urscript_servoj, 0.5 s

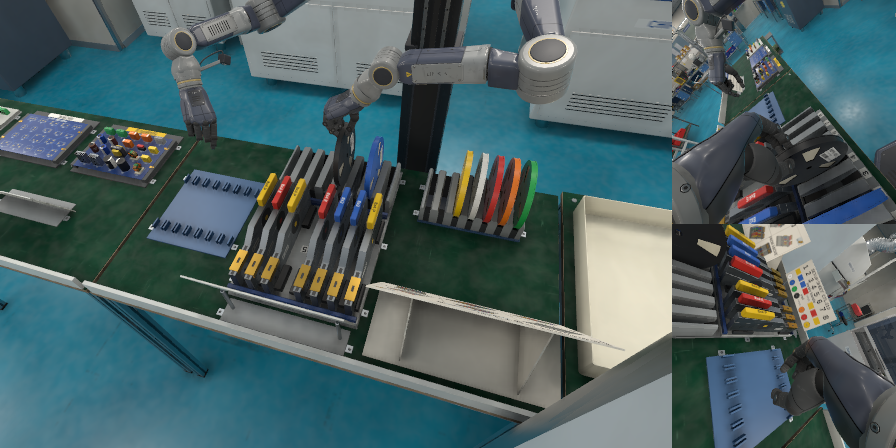R joints 89 59 -71 74 86 -75 -73, 444 -499 1011, 13 -13 -98, 71 71 0, 16, tips 15 25 124, 15 68 125, 6 43 74, -10 40 66, -21 39 59. L joints 4 79 -101 93 76 -42 3, 334 -161 1017, 0 0 -100, -1 100 0, 9, tips 15 -35 124, 23 -59 125, 6 -59 125, -10 -43 56, -22 -42 51. Torso joints 709. Base. Camera 1101 116 1716, -55 -23 -80, -31 95 -7
servoj([1.5519, 1.0309, -1.2386, 1.2956, 1.5022, -1.3079, -1.2759]) # right
rq_move(213) # right
set_thumb([0.015, 0.025, 0.124]) # right
set_index([0.015, 0.068, 0.125]) # right
set_middle([0.006, 0.043, 0.074]) # right
set_ring([-0.010, 0.040, 0.066]) # right
set_little([-0.021, 0.039, 0.059]) # right
servoj([0.0704, 1.3791, -1.7701, 1.6281, 1.3346, -0.7379, 0.0489]) # left
rq_move(230) # left
set_thumb([0.015, -0.035, 0.124]) # left
set_index([0.023, -0.059, 0.125]) # left
set_middle([0.006, -0.059, 0.125]) # left
set_ring([-0.010, -0.043, 0.056]) # left
set_little([-0.022, -0.042, 0.051]) # left
set_torso([0.709])
set_base([0.000, 0.000, 0.0000])

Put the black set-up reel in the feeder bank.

rq_move(214) # right
set_index([0.015, 0.067, 0.125]) # right
set_middle([0.006, 0.043, 0.075]) # right
set_ring([-0.010, 0.040, 0.065]) # right
servoj([0.0713, 1.3259, -1.8333, 1.5935, 1.2858, -0.6727, 0.0394]) # left
rq_move(255) # left
set_thumb([0.016, -0.046, 0.120]) # left
set_index([0.023, -0.054, 0.123]) # left
set_middle([0.006, -0.052, 0.122]) # left
set_ring([-0.010, -0.042, 0.056]) # left
set_little([-0.021, -0.041, 0.051]) # left
set_base([0.000, 0.000, -0.0001])
